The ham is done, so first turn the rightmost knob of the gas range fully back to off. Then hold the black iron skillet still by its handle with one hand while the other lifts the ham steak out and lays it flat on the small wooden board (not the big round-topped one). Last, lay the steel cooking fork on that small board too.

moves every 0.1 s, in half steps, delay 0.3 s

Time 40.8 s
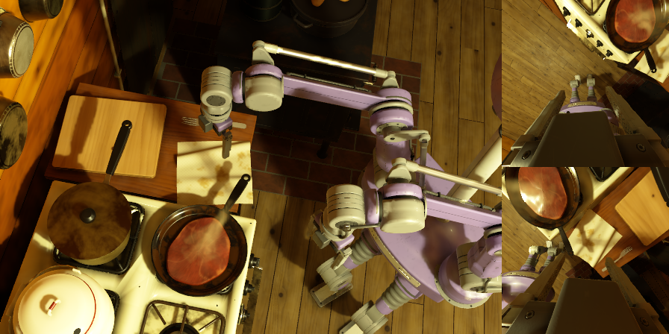C564 R499827428500600500443500583080e599785428 L560811353500600500444500583080e654784355

hold
L498512502504500504500
L496528504509502509494
L494548503515502515500
L487568507520504522495
L485578509524504526500
L485580509524504526496
L485580509526504526500
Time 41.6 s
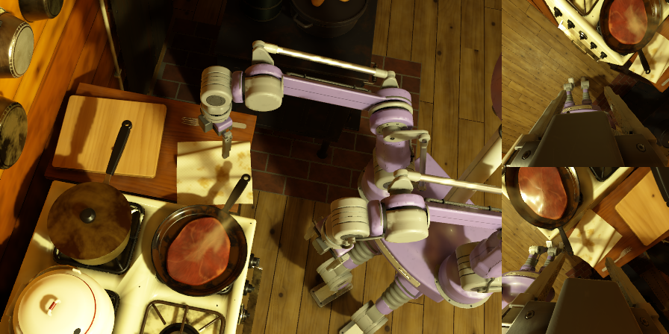C564 R499827428500600500444500583080e599785428 L558822354489599511446485583069e664782354

L485580509525506528496
L487580509523506528500
L487578509524504526495
L485578509526504526500
L487578509526504526496
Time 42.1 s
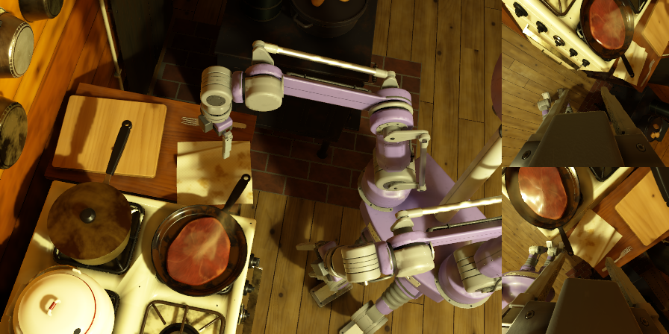C564 R499827428500600500443500583080e599785428 L554844356465587534458453578061e677781357

L487576507524504526500
L487576507524504526496
L487578507526506526500
L489578507526506526495
L489576507524504526500
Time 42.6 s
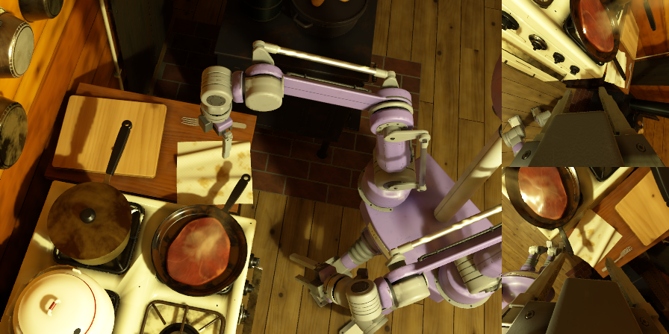C564 R499827428500600500444500583080e599785428 L550866358447565554476427564048e670781356

L489576507524504524497
L485576511522504524500
L479576514520504522500
L470570521515504513500
L459562526507502507500
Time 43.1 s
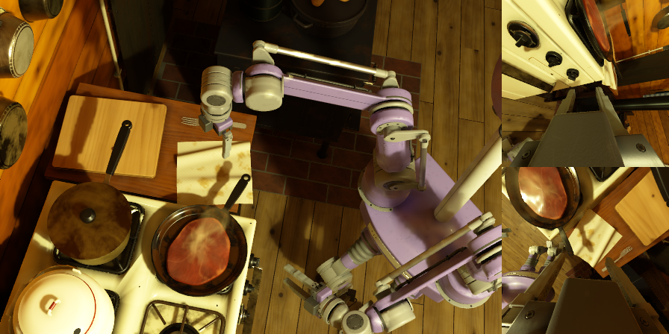C564 R499827428500600500444500583080e599785428 L546887361436535569500411546040e641790343

L461546527
L472530519
L485516511
hold
hold
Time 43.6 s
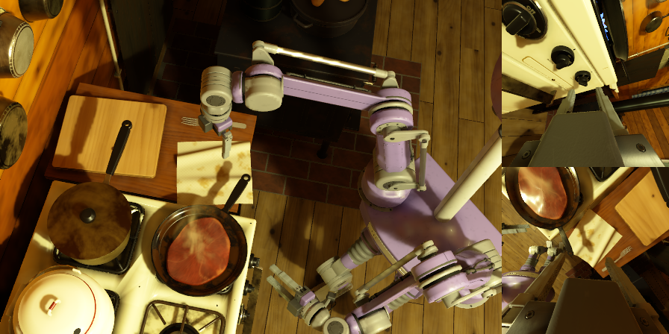C564 R499827428500600500443500583080e599785428 L537901367435525572507408539040e620805337

L498500502
L487504513
L476510524500502500497
L471512527
L473510528
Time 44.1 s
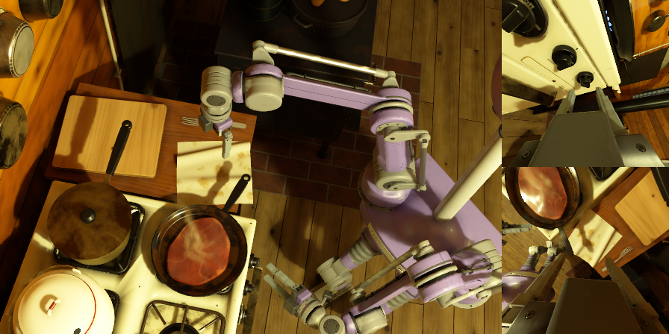C564 R499827428500600500444500583080e599785428 L535902368435526572507408539040e619806337

L478508522
L484506517
L493502509
hold
L500500500
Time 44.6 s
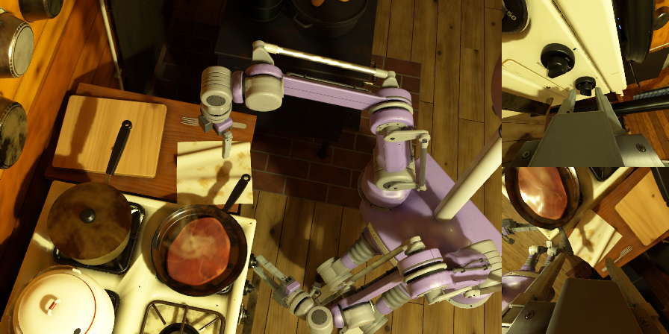C564 R499827428500600500443500583080e599785428 L529905375436526572507408539037e615810340

L500500500500498500463
hold
L500500500
hold
hold
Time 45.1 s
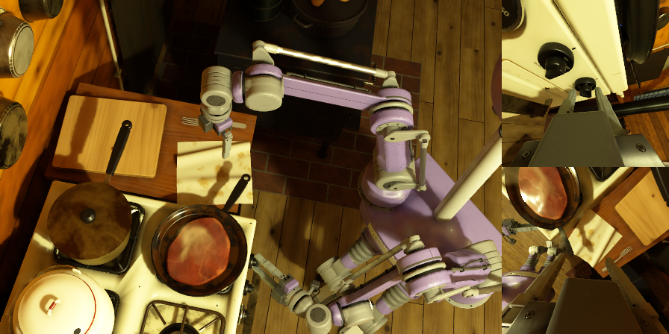C564 R499827428500600500444500583080e599785428 L529905375435526572507408539027e615809341

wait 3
L500502498488500501500
L500502498478500504500
L500502498469500505500
L500502498463500507500
L500502498461500506500
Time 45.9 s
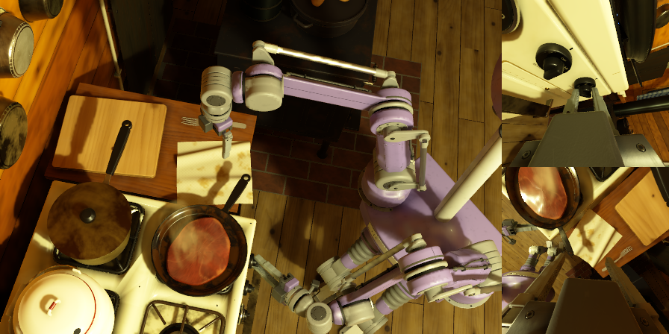C564 R499827428500600500444500583080e599785428 L529905375435530570508412546025e616807342

L500502498461500506500
L500502498461500506500
L500502498461500506500
L500502498461500506500
L500500498461500506500
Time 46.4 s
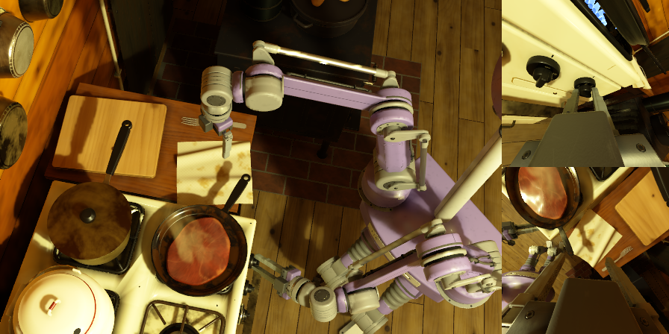C564 R499827428500600500444500583080e599785428 L529905375432548556514434574025e625799347

L500500498461500506500
L500500498461500506500
L500500500461500506500
L500500500463500507500
L500500500463500507500
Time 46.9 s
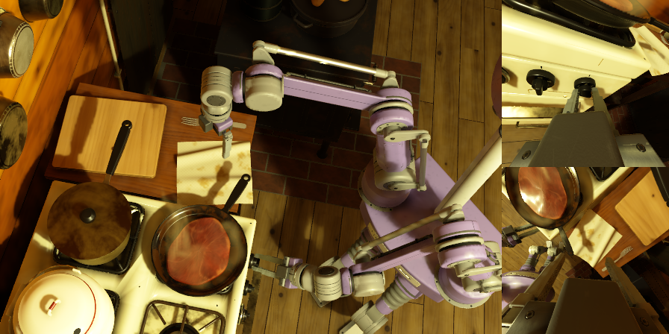C564 R499827428500600500444500583080e599785428 L529906375429560535517466592025e632793352

L500502500463500507500
L500502500463500507500
L500502500463500507500
L500502500461500506500
L500500500461500506500
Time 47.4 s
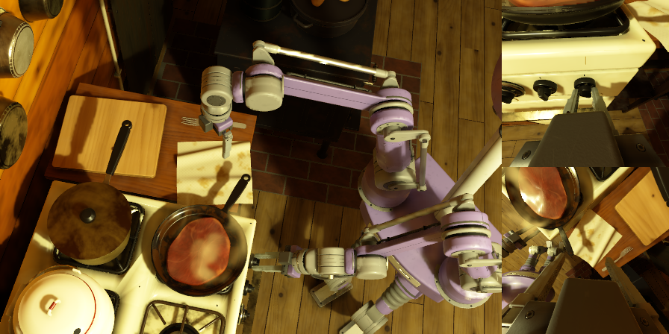C564 R499827428500600500444500583080e599785428 L528906374424564513518502598025e634791357

L500500500463500507500
L500500500463502507500
L500500500463502507500
L500500500461502506500
L500500502461500506500
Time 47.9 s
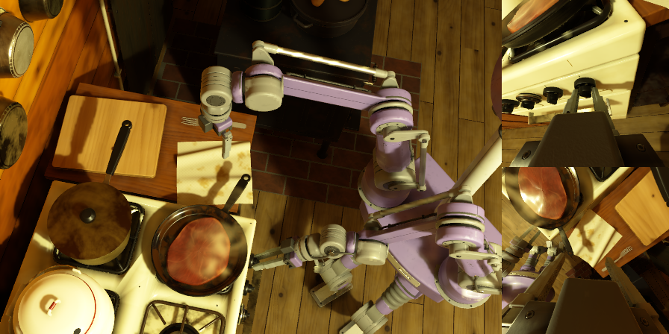C564 R498827428500600500444500583080e599785428 L528905374420559490516538591025e631793362

L500500502461500506500
L500500502463502507500
L502500502463502507500
L502502502467502505500
L502502502474500504500
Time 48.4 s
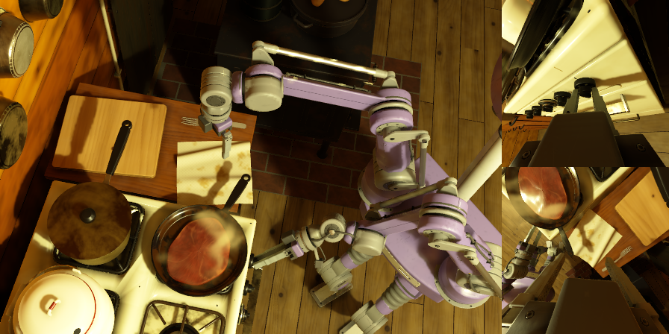C564 R498827428500600500443500583080e599785428 L528905374417547470513568572025e624798369

L502502502484500502500
L502502502492500501500
hold
hold
L500500500500500500500
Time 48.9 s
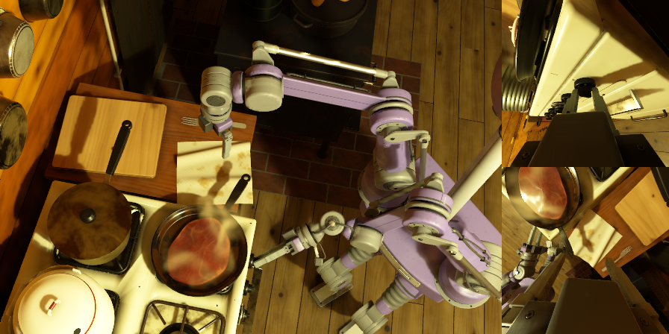C564 R499827428500600500444500583080e599785428 L528905373415538463511581558026e619803373

hold
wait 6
L500500500500500500516
hold
hold
hold
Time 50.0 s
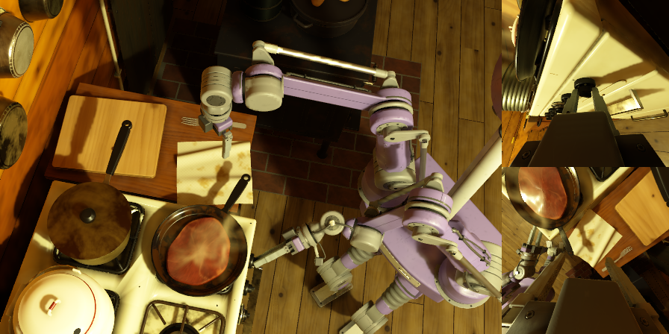C564 R499827428500600500444500583080e599785428 L528905373415538463511580558026e619802373

R500502496498502500497 L504498502
R498508480492508497500 L521492510496500500500
R495514463486514497495 L540484520496500502500
R493520449482520494500 L547470531494504503500
R491522441478524494496 L543458536491512505500
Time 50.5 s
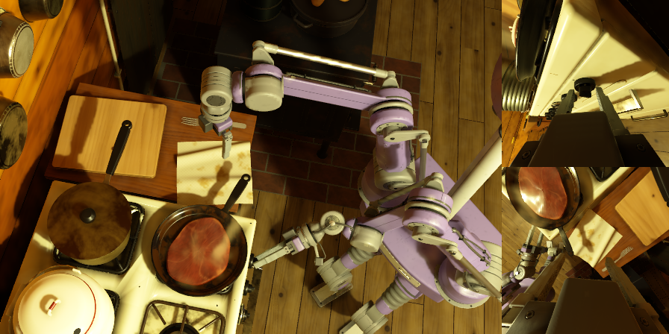C564 R499828427500600499445501583077e599785428 L529905374415538463511581558042e620802374

R490522437476524494500 L528450541485520509500
R490522435476524494495 L516446546481524512500
R490522437476524494500 L507444549479526514500
R490522439476526494496 L503446551477528514500
R490522437476526494500 L497450554477528512500
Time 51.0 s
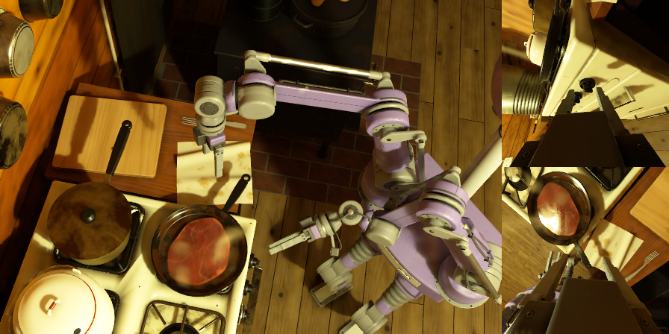C564 R496833412503598480463520591064e596786427 L539894383410530469512587548042e628796376

R490524437478524494494 L491454557479528512500
R490524437476524494500 L482460563479528514500
R488526435476524494495 L474466568479526514500
R488530435478522494500 L465474573479526514500
R490534435480518496495 L463480569481524512500
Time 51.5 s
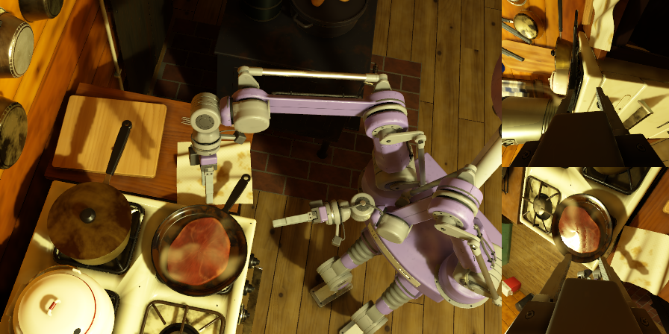C564 R494840394502591459487541590053e596786426 L539880398402514489511596526042e632793375

R491536441482512498500 L473488550487518509500
R495538447486508499495 L485492529491512505500
R496540451490504499500 L493496511
R498540458494502499500
R499532470496500500500
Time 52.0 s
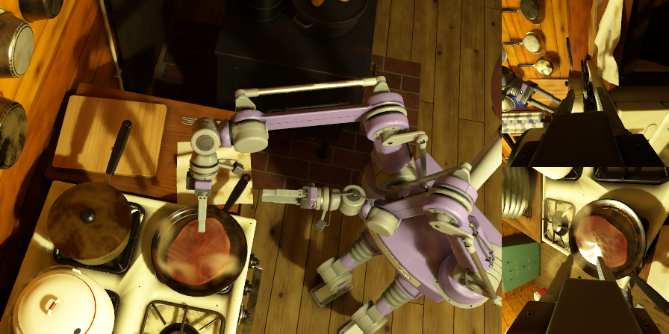C564 R491849377497582443503558582039e595787425 L531875415400504508504600508042e629796377

R500520480
R499508492
R498502498498500500497
hold
hold
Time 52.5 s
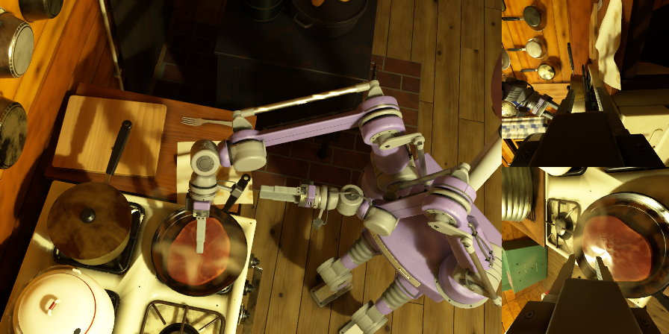C564 R490857368497579439505561579038e593788424 L530874416401503509504600507042e629796377

hold
hold
R500510502 L480500502
R500520502 L459502504
R500526502 L445504505
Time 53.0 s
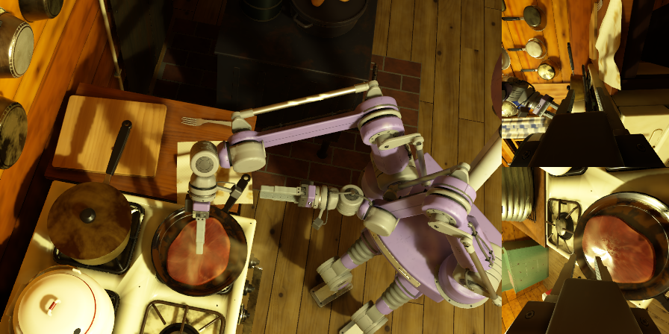C564 R490857368497579438505562578035e593788424 L530874416401503509504600507042e629796377

R500528502 L439502506
R500528502 L443502505
R500526502 L453502504
R500522500 L464502503
R500516500 L474500504
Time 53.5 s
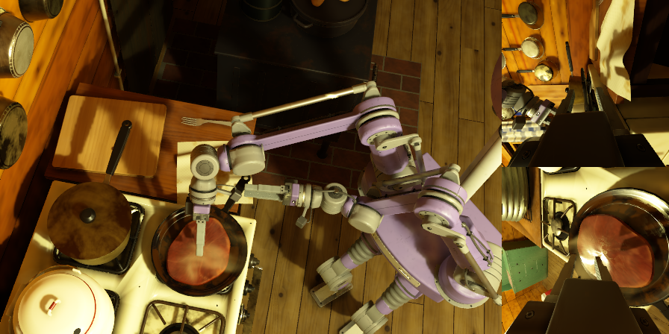C564 R490864369497578438505562578035e591788423 L516875417401503509504600507042e625799377

L486500503
hold
hold
L502500500500500500460
L500500500500500500460
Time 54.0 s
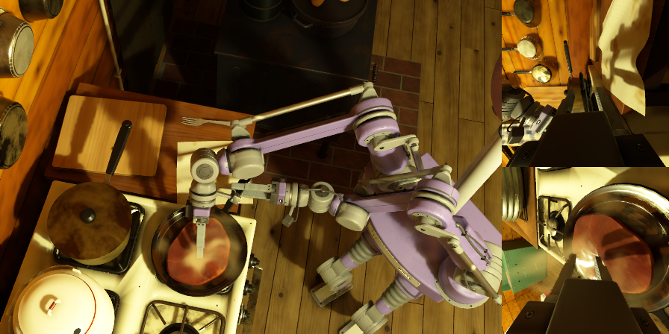C564 R490868369497579438505562578035e590789423 L510875418400503509504600507042e622801378

L500500500500500500460
L500500500500500500462
hold
hold
hold
hold
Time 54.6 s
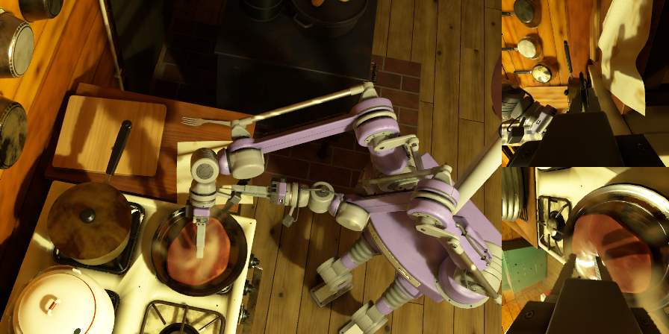C564 R490868369497579438505562578035e590789423 L510875418401503509504600507008e623800377

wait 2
R500514500
R500526502
R499524512502500500500
R500516526504500500500
R502512538506500501500
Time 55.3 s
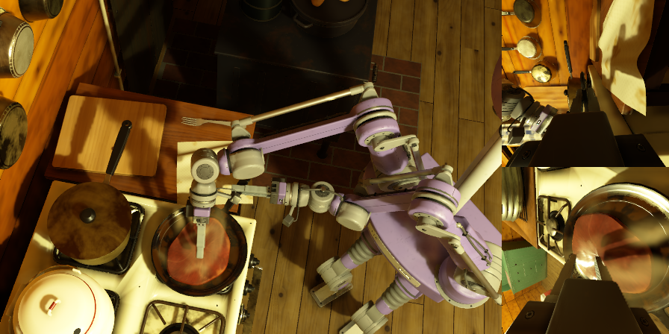C564 R490870369497579438505562578035e590789423 L510875418401504509504600507008e623800377

R502508546508500501500
R502508548508500499500
R501508550508500499500
R501506552508500499500
R501506554510500499500
